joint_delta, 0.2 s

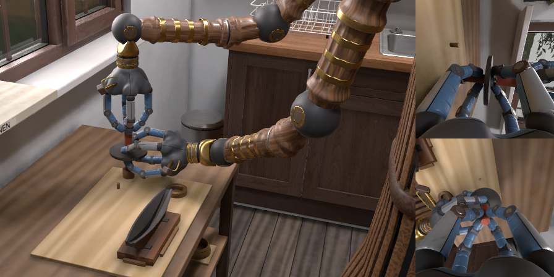R joints 13 36 -52 72 28 -94 96, 711 -39 175, 0 0 -100, 50 -86 0, 16, tips 0 -17 178, 18 0 178, 0 18 178, -18 0 178. L joints -35 11 -9 48 -104 -49 -12, 707 -40 85, 98 8 -17, 6 72 69, 33, tips 0 32 176, 22 3 177, -2 -21 176, -31 1 176. Torso joints 572. Base. Camera 132 1279 821, 23 -88 -43, -96 -27 5

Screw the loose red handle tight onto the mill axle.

R469479561498460491738485t500512493i481500489m500483491r519500489 L500500500497501501500486t500493497i480485488m514518490r512496494 T499 B500500500
